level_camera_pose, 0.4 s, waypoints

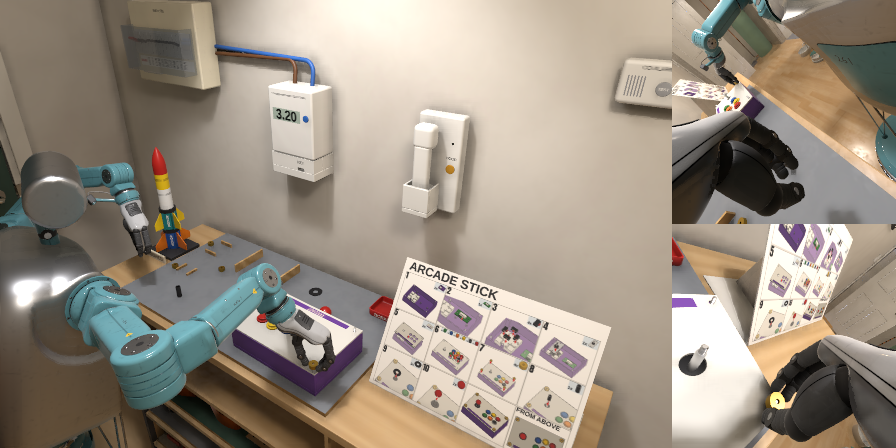R -57 747 787, -1 100 -1, 96 0 -28, 18, tips 16 30 124, 23 63 125, 7 62 125. L -567 699 1194, 0 100 0, -69 0 73, 15, tips 15 -32 124, 24 -62 125, 6 -61 125. Base. Camera 842, 0 46 89, 100 1 0
R486687447499600499596500472018t500500500i500500500m500500500 L358675548500600500431500573015t500500500i500500500m500500500 B500500500

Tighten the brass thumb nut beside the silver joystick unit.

R486687447500600500587500549023t500498500i500501500m500504500 Lt500500501i500501500
